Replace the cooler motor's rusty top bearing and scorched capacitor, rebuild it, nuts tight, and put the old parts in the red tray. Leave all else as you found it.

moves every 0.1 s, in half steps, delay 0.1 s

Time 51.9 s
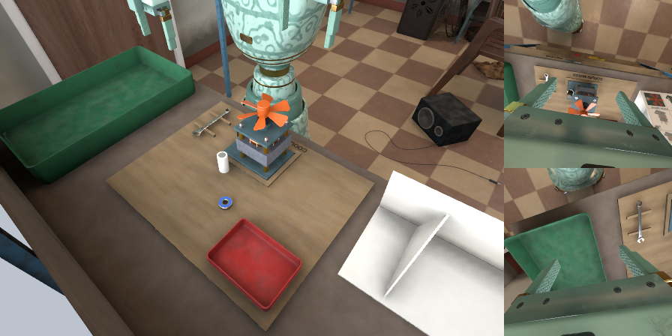C550 R437592438500600500571500429110e406532503 L527577404500600501571500430110e597539405

hold
B501502500
B502509501
L502500500 B504518502
R503500497 B507527502
B509536503
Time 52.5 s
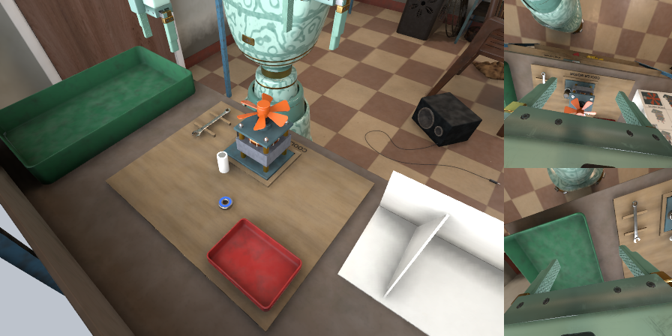C550 R441592432500600500571500430110e409532496 L531576398500600501571500430110e601539399

L500500498 B511543504
B512549505
B513554505
B514558505
B515561506
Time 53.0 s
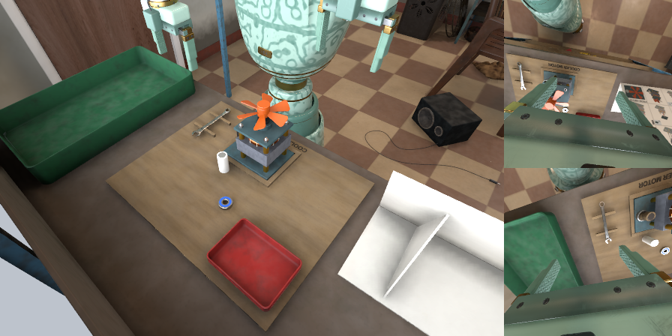C550 R459592403500600500572500431110e424532471 L549576371500600501573500431110e617539377

B515562506
B515562506
B515560505
R500498502 B514557505
B513552505
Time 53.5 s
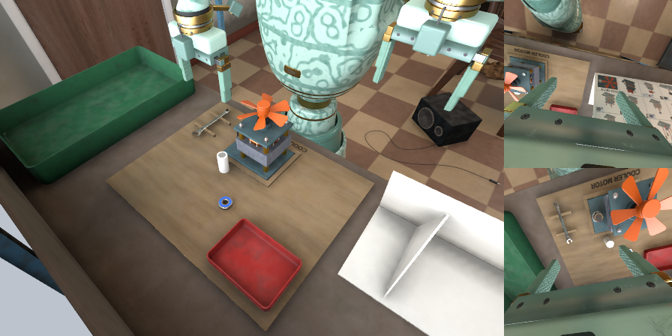C550 R479592374500600501574500432110e443532440 L570577344500600501574501433110e638539351

B511547504
B510540504
B508533503
B506524502
B504515501
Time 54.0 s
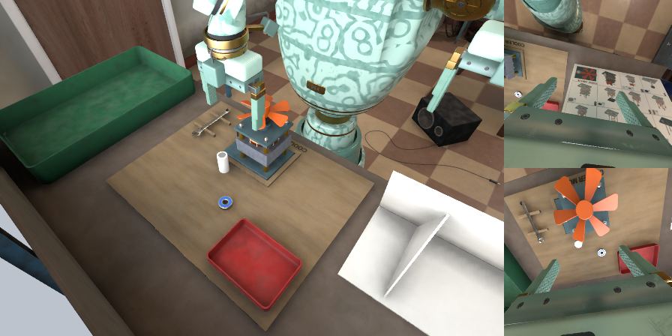C550 R490592357500600501574501433110e455532421 L582577328500600501575501434110e651539335

hold
hold
hold
hold
hold
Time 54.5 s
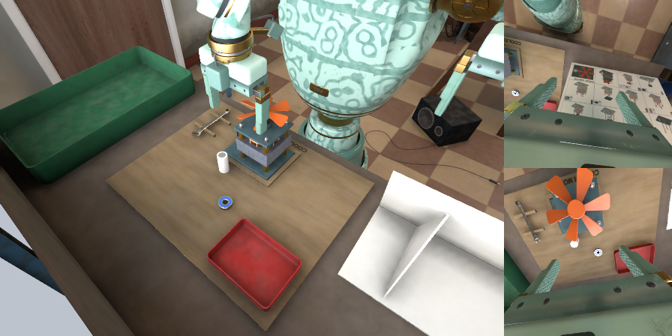C550 R490592357500600500575500433110e456532420 L582576328500600501575500434110e652539333

hold
hold
R500498502 L500498502
Re498502500 Le500504498
Re498506498 Le497512496
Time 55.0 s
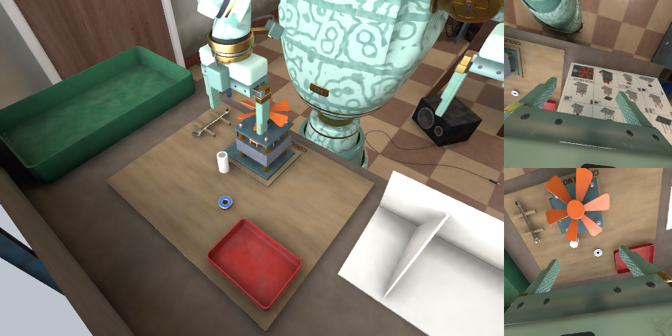C550 R490592357500600500575500433110e456532420 L582576328500600501575500434110e652539333

Re496510499 L500498502e495518497
Re496510499 Le495518497
R500500500 L498500500
Re498504498 Le497506496
hold
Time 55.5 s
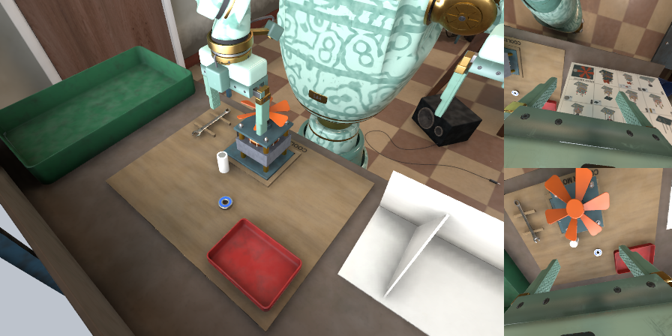C550 R490592357500600500575500433110e455534420 L582577328500600501575500434110e651543332

R500500502
L500498500
hold
hold
R500498502 L500504500
Re498504498 L500514500e500516498
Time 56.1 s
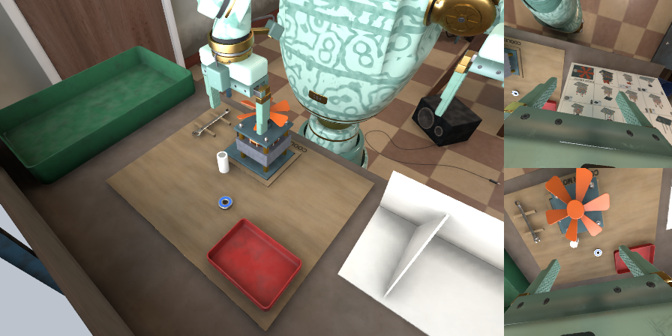C550 R490592357500600500575500433110e455534420 L582577328500600501575500434110e651543332

R500496500e496510499 L500524500e497526496
R500498500e495512497 L498532498e495534495
Re495512497 L495536495502500498500e492536491
Re495516497 L493542495504500497500e490538488
Re495516497 L493542493504500497500e490536490
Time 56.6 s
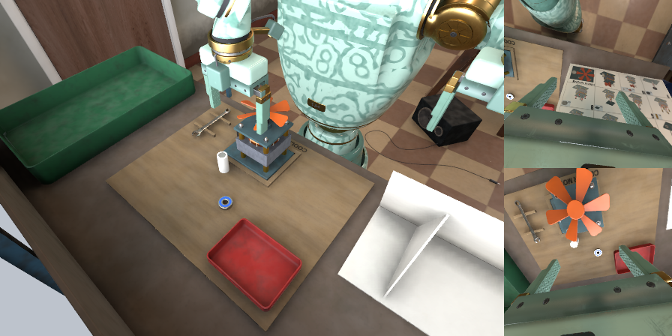C550 R490592357500600500574500433110e453538419 L581586327502600502575500434110e649552330

Re495514497 L495538495e492532491
R502502502e497514496 L497530496502500498500e492528491
Re498508498 L498520498e495518495
hold
hold
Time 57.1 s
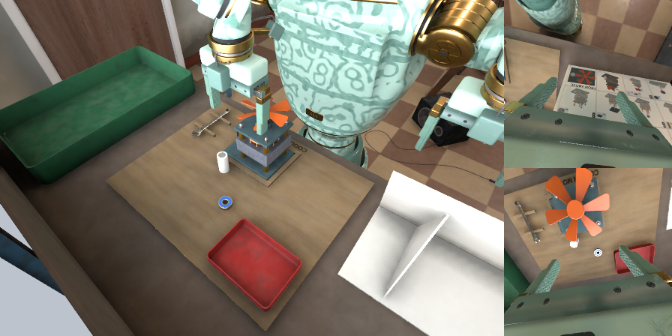C550 R490593357500600500574500433110e452540418 L580593326503600504575500434110e648558329

hold
hold
L500502500
R503500504500502500460 L498502500
R513496518500508500460 L487502508
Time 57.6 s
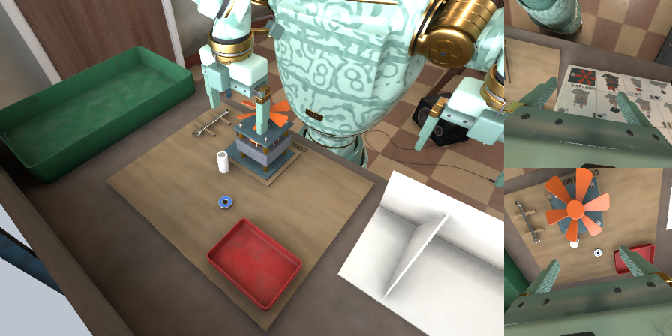C550 R491592357500600500574500433095e452540418 L580593326503600504575500434110e648558329

R527494534500516500460 L471502518498500502500
R542492551500524500478 L450504528e466466480
R550492562500530500500 L437508534496500503500e450466471
R545494555500526500500 L434508537496500503500e439466469
R532496541500518500500 L437508534497500505500e443464476
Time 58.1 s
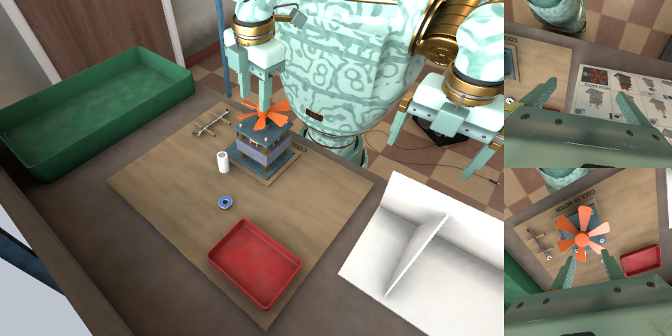C550 R502591370499600500557500418048e451539421 L565595334502600501575499434110e637549323

R516496521 L450506528
R505498507502504498500 L467504518
L483500509
R500500502500500500500 L494500503500500502500
hold
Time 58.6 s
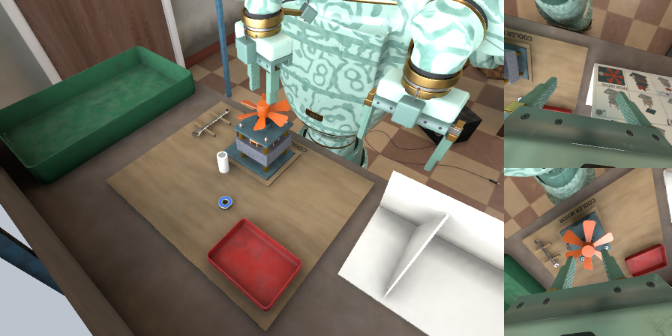C550 R503590372500600500555500417048e450540421 L559596337500600501575500434110e629544320

hold
L500498502
hold
R502508500
R502526500
R502538500
